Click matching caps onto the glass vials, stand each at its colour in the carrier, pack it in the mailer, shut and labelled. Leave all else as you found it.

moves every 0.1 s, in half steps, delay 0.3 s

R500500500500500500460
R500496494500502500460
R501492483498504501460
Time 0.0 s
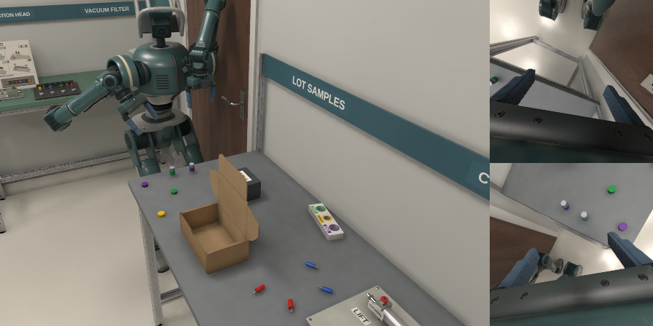C530 R409669610556582490463514408110e316666618 L455667668500600501576500565110e470564723

R502508466496506501460
R502534447494508500460
R503558436492510501464
R503570432492512501500
R503574432492512501500
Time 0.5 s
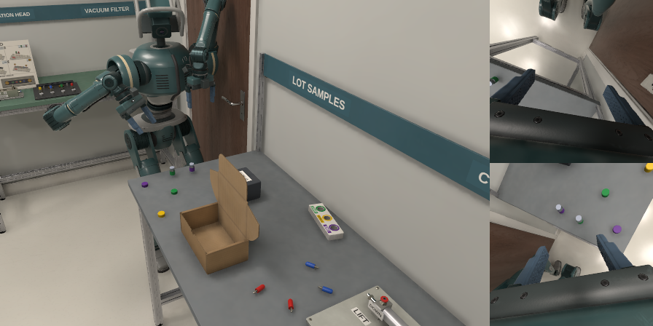C530 R409671603555582486459512410068e316667618 L455667668500600501576500565110e470564723

R504578434492510501500
R504572440489510499500
R503560449487512500500
R501552456490516501500
R499554458494518500500
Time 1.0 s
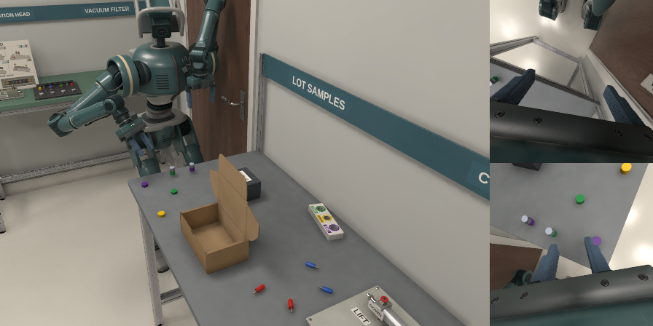C530 R410691585553581475451505413041e316675624 L455667668500600501576500565110e470564723

R498554467496516499500
R498550482498512501500
R499534492
hold
hold
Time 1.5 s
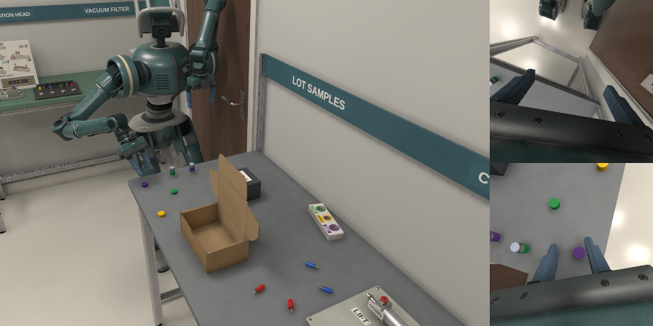C530 R409705576548579463439500420041e318682628 L455667668500600501576500565110e470564723

R500502500
R496518499
R492534501500502500500
R492536501
R494530500499500498500
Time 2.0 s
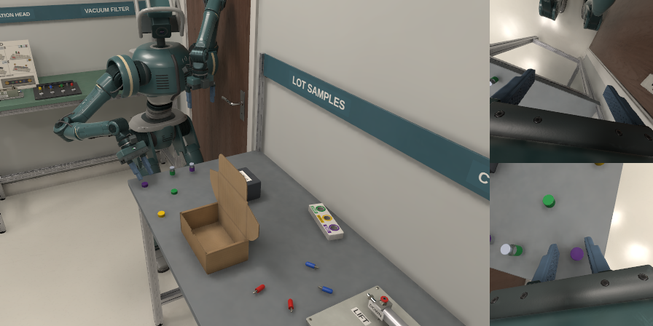C530 R409708575548579463439500421041e318683629 L455667668500600501576500565110e470564723

R497526499
R498524501
R501514502
hold
hold
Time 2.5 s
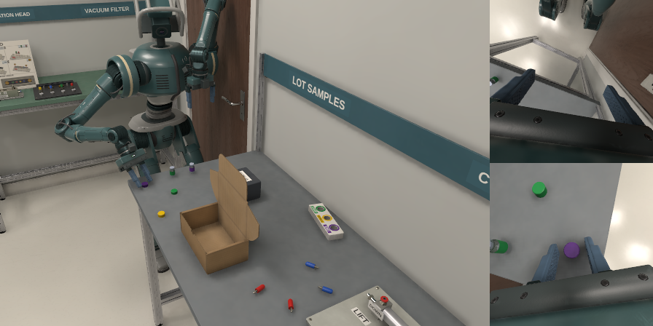C530 R408716575548579462439500421041e317685633 L455667668500600501576500565110e470564723

R500506500503500501460
R500506500503500501460
R501506502502500499460
hold
hold
hold
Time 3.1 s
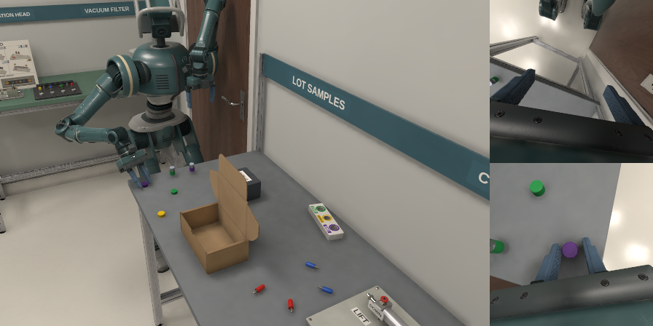C530 R407716575548579462438499421026e317685633 L455667668500600501576500565110e470564723

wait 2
R501486502
R503464503
R518444511500494500500
R538442526500490500500
R557448541500486500500
